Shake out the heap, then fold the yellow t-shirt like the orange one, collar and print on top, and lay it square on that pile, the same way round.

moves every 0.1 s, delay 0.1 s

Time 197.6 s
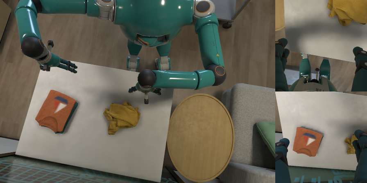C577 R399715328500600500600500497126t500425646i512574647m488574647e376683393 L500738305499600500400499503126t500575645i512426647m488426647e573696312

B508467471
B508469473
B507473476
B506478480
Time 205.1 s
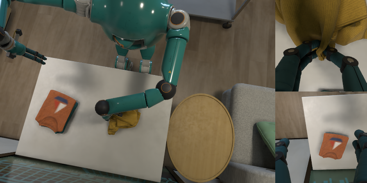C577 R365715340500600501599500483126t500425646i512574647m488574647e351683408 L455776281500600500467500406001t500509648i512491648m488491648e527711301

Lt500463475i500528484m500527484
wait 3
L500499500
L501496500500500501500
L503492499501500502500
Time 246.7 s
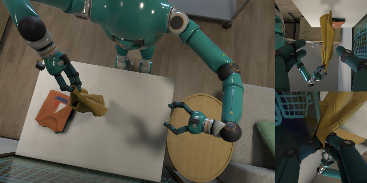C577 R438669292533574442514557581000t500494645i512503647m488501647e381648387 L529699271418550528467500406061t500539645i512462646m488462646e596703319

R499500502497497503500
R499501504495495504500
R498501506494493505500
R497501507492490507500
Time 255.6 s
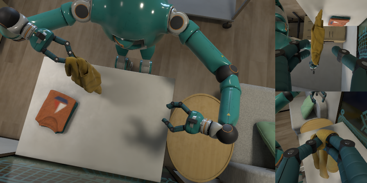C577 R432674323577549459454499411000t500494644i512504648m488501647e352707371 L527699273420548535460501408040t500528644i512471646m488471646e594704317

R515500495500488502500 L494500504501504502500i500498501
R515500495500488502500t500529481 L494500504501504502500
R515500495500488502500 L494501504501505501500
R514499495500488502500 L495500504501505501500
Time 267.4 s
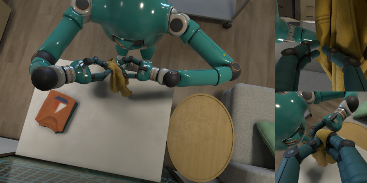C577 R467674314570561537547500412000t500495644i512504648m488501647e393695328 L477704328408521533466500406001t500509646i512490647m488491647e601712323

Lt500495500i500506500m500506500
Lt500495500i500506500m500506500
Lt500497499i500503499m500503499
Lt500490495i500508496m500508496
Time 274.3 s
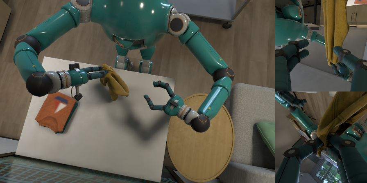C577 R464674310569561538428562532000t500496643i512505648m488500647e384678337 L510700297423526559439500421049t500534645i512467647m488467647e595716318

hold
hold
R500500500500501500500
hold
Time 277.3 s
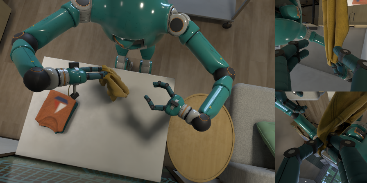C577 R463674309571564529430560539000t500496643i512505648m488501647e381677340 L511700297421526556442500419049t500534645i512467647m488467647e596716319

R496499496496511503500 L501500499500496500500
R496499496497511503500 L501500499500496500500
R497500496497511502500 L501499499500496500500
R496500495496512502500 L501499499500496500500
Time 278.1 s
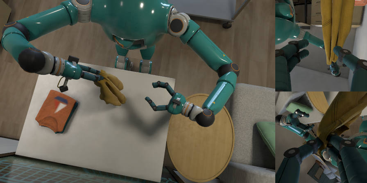C577 R460674304571571498441560554000t500497643i512505648m488501647e374673350 L511699296415526547452500412049t500534645i512467647m488467647e601715324

R497500496497511502500 L501500499500496500500
R497500496496511502500e495492512 L501500499500496500500
R497499496496512503500 L500499499500496500500
R497499496496512503500 L500500499500496500500
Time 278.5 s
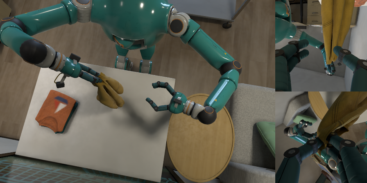C577 R458674302566573483448561560000t500497643i512505648m488501647e371671354 L511699295413526541457500410049t500534645i512467647m488467647e603714326

R497499496497511502500 L501500499500496500500
R497500495497511502500 L501501499500496500500
R497500496496511503500 L501500499500496500500
R497500496496511503500 L501500499500496500500
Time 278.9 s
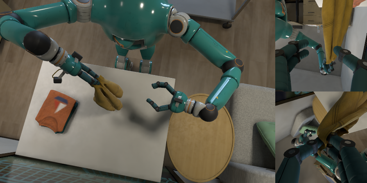C577 R457674300559574468456563565000t500497643i512505648m488501647e370668357 L511699294410526536463500407049t500534645i512467647m488467647e606713328

R497499496496512502500 L501500499500496500500
R497500496497512502500 L500500499500496500500
R497500496497511503500 L500500499500496500500
R497500495496511503500 L501500499500496500500
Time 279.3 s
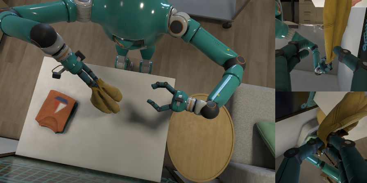C577 R455674297550574455465565568000t500497643i512505648m488501647e370666360 L511699294408526531468500405049t500534645i512467647m488467647e608712331

R498500496496511503500 L501500499500496500500
R498500496497512502500 L501500499500496500500
R498500496497511502500 L501500499500496500500
R497500495497511503500 L501500499500496500500
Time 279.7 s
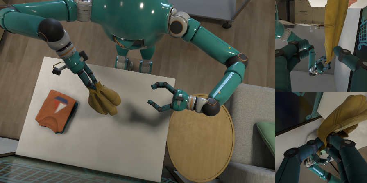C577 R454674295538573443474567569000t500497643i512505648m488501647e372663361 L512700293407526525474500403049t500534645i512467647m488467647e610711334

R497500495496511503500 L500500499500496500500
R498500496496512503500 L500500499500496500500
R498501496497512503500 L501500499500496500500
R498500496497511502500e508490500 L501500499500496500500
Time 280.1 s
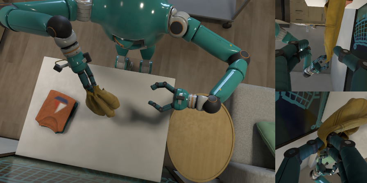C577 R452674293525571434483570569000t500497643i512505648m488501648e374660361 L512700293405526520480500402049t500534645i512467647m488467647e612709336

R498500495497510502500 L501500499500497500500
R498500496497509502500 L500499499500497500500
R498501497497508502500 L500501499500497500500
R499500498498506501500
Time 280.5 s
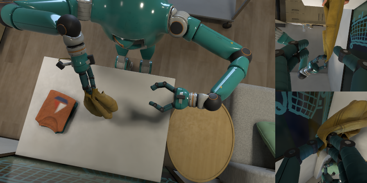C577 R451674291513568428491573568000t500497643i512505648m488501647e377657360 L512699292404526515485500401049t500534645i512467647m488467647e613707339

R500500498499504501500 L500500500500499500500
L500499500
hold
R499500500
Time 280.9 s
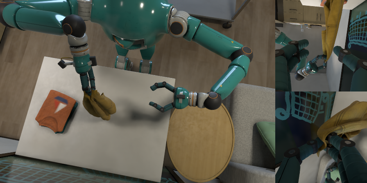C577 R451674290507567426494574566000t500497643i512505648m488501648e379655359 L512699292404526513487500401049t500534645i512467647m488467647e614707340

hold
hold
hold
hold
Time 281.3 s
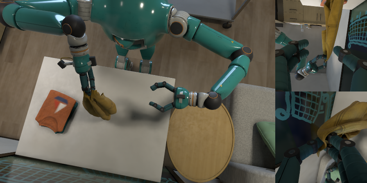C577 R450674290507567426494574566000t500497643i512505648m488501648e379655359 L512699292404526513487500401049t500534645i512467647m488467647e614707340

hold
hold
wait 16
L498500500500499500500
R500500499500501500500 L496500499500497500500
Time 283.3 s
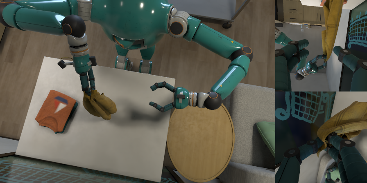C577 R450674290507567426494574566000t500497643i512505648m488501648e379655359 L512699292404526513487500401049t500534645i512467647m488467647e614707340

R500500497 L493500499500495500500
R500500495500502500500 L490501500499493500500
R499500494500503500500 L487501499499491500500
R499500494500503500500 L485500499500490501500
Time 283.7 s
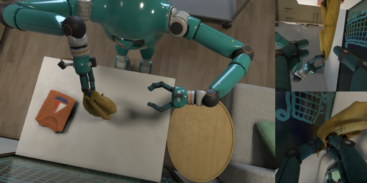C577 R450674289506567426495574567000t500497643i512505648m488501648e380655359 L509700292404526506494500400049t500534645i512467647m488467647e614705341

R499500493500503500500 L483500498500489501500
R499500492500503500500 L482500498500488500500
R499500492500504500500 L482500498499488500500
R499500493500504500500 L482500499499488501500
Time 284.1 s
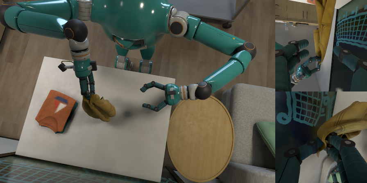C577 R450674286503567426498574567000t500497643i512505648m488501648e381655357 L502700290404525491510500400049t500534645i512467647m488467647e615701342

R499500493500503500500 L483500499500488501500
R499500493500503500500 L483500498500488501500
R499500493500503500500 L485500498500490500500
R499500494500503500500 L487500499500492500500
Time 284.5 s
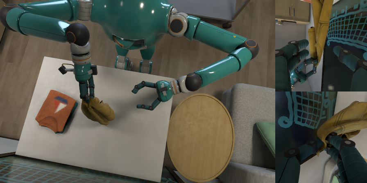C577 R449674283499567426501574567000t500497643i512505648m488501648e384655355 L495700289407524474527499404049t500534645i512467647m488467647e613695342

R499500495 L489500499500492500500
R499500496500502500500 L489501500500493500500
R499500496500502500500 L488501500500493500500
R500500495500502500500 L488500499500492501500
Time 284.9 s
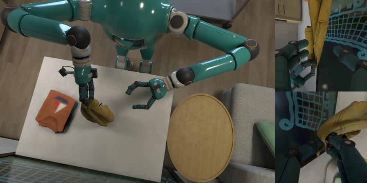C577 R449674280497567426504574567000t500497643i512505648m488501648e385654354 L489700289410524464537499407049t500534645i512467647m488467647e611690339

R500500494500503500500 L487499498499491501500
R499500493500503500500 L485500497499489501500
R499499493499503500500 L482499497500488501500
R499500493500503500500 L481498497500488501500
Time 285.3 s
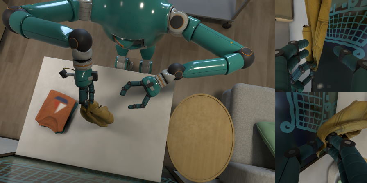C577 R449674278494567426506574567000t500497643i512505648m488501648e387654352 L484700288415523452549499413049t500534645i512467647m488467647e606695331

R499500493500504500500 L482499498499488501500e468524466
R499500493500504500500 L483500498499488501500e463528466
R499499493500503500500 L485501498500490501500e464523472
R499499494500502500500e505497500 L487500499500491501500e467516478
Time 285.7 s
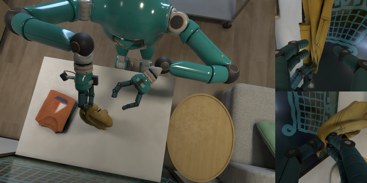C577 R448674275490567426509574566000t500497643i512505648m488501648e389654351 L476700286424521438563500423050t500534645i512467647m488467647e593705316

R500500496 L490499499500493500500e474510484
R500500498499501500500 L493500500500496500500e481511489
L496500500500498500500
R500500500500501501500 L499501500500499500500
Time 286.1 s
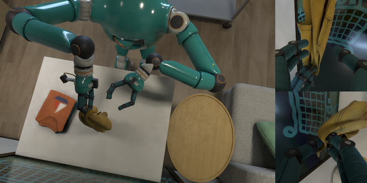C577 R448674273489567426511574566000t500497643i512505648m488501648e390653351 L472700286431521431571500429050t500534645i512467647m488467647e581711309

hold
R500500500
hold
hold
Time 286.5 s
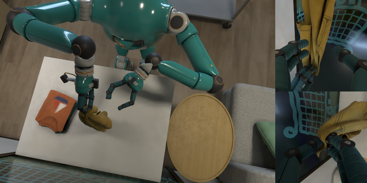C577 R448674273487567426511575566000t500497643i512505648m488501648e391653350 L471700286431521430571500430050t500534645i512467647m488467647e580711308

hold
hold
hold
hold
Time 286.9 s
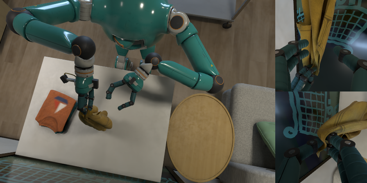C577 R448674273488567426511575566000t500497643i512505648m488501648e391653350 L471700286431521430571500430050t500534645i512467647m488467647e580711308

hold
hold
hold
hold
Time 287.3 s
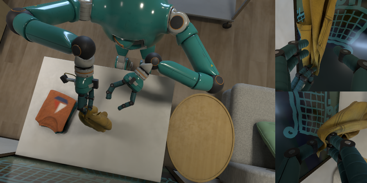C577 R448674273488567426511575566000t500497643i512505648m488501648e391653350 L471700286431521430571500430050t500534645i512467647m488467647e580711308

hold
hold
hold
hold
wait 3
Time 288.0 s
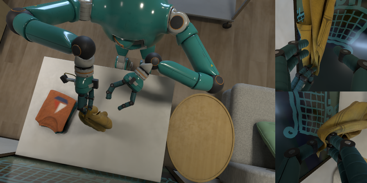C577 R448674273488567426511575566000t500497643i512505648m488501648e391653350 L471700286431521430571500430050t500534645i512467647m488467647e580711308

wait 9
L498501498
L497502495e494510498
L494503491e490518497
L492503487e486522496
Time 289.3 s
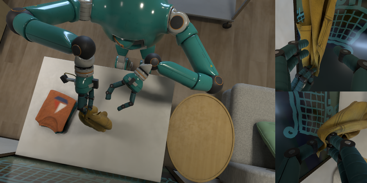C577 R448674273488567426511575566000t500497643i512505648m488501648e391653350 L471700285431521430571500430050t500534645i512467647m488467647e579713308

L490504486e484521496
L489506486
L488504485
L487504486
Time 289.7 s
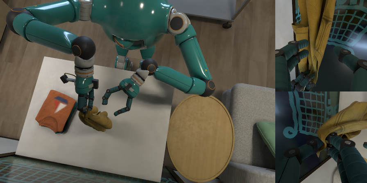C577 R448674273487567427511575566000t500497643i512505648m488501648e391653350 L467702279431521431571500430050t500534645i512467647m488467647e573721306

L487504486
L487505487
L488505487
L489504489
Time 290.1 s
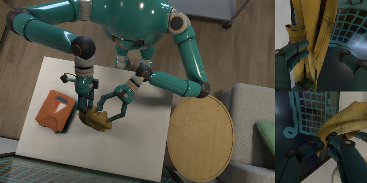C577 R448674273487567426511575566000t500497643i512505648m488501648e391653350 L461704273431521430571500430050t500534645i512467647m488467647e569723305

L491503492
L494502495
hold
L500500499
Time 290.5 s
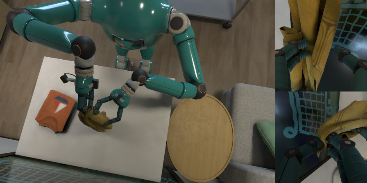C577 R448674273487567427511575566000t500497643i512505648m488501648e391653350 L457705269431521431571500430050t500534645i512467647m488467647e565725304

Le501496500
hold
hold
hold
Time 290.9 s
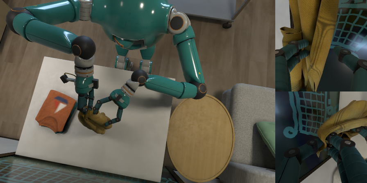C577 R448674273488567426511575566000t500497643i512505648m488501648e391653350 L457705269431521430571500430050t500534645i512467647m488467647e565724304

hold
hold
hold
hold
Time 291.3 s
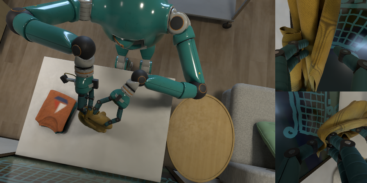C577 R448674273488567427511575566000t500497643i512505648m488501648e391653350 L457705269431521430571500430050t500534645i512467647m488467647e565724304

hold
hold
hold
hold
